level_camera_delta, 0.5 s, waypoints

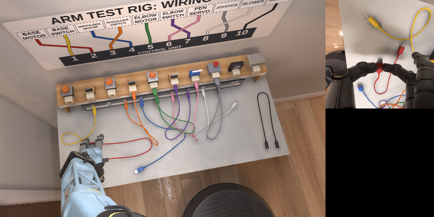R -254 1096 116, 0 98 18, -25 -17 95, 11, tips 0 -18 157, 30 95 176, 0 16 161, -30 95 176. Base. Camera 1157, 0 96 30, 100 0 0

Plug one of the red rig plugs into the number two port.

R476548504504512501489t500511493i500501500m500485493 B500500499
